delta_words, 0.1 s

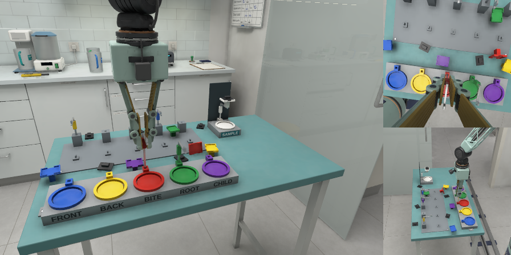R -119 286 558, -1 100 1, 94 0 34, 11. Base. Camera 411, 1 41 91, 100 -2 0

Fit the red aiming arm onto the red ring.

R down 7 close 4 B500500500
